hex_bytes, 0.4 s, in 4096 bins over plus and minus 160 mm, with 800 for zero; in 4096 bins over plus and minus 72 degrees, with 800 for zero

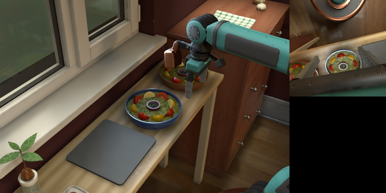R 186 686 987, -1 100 -1, -53 -2 -85, 110. Camera 885, 0 60 80, 100 0 0

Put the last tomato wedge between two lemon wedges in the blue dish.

8BD8607A080E7FE800000
